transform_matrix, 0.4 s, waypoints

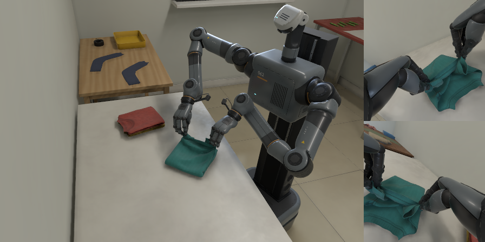R 486 -164 862, 17 29 -94, 90 35 27, 0, tips 15 41 124, 24 48 124, 6 51 125, -13 48 121. L 422 -37 861, 30 -8 -95, -93 -25 -28, 0, tips 16 -37 124, 24 -50 125, 6 -50 125, -13 -48 121. Base. Camera 1124 664 1671, -49 -65 -58, -81 59 2
right matrix: -0.409 0.897 0.167 0.486 0.890 0.351 0.292 -0.164 0.203 0.267 -0.942 0.862; gripper: 0.000; thumb: 0.015 0.041 0.124; index: 0.024 0.048 0.124; middle: 0.006 0.051 0.125; ring: -0.013 0.048 0.121
left matrix: 0.213 -0.928 0.305 0.422 -0.965 -0.248 -0.082 -0.037 0.152 -0.277 -0.949 0.861; gripper: 0.000; thumb: 0.016 -0.037 0.124; index: 0.024 -0.050 0.125; middle: 0.006 -0.050 0.125; ring: -0.013 -0.048 0.121
base: 0.000 0.000 0.000

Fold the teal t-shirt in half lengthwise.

right matrix: -0.401 0.908 0.124 0.503 0.893 0.357 0.273 -0.156 0.204 0.220 -0.954 0.895; thumb: 0.018 0.058 0.119; index: 0.023 0.041 0.121; middle: 0.006 0.046 0.123
left matrix: 0.219 -0.940 0.262 0.442 -0.964 -0.251 -0.092 -0.028 0.152 -0.232 -0.961 0.895; thumb: 0.018 -0.054 0.119; index: 0.023 -0.040 0.121; middle: 0.006 -0.046 0.123; ring: -0.012 -0.048 0.121
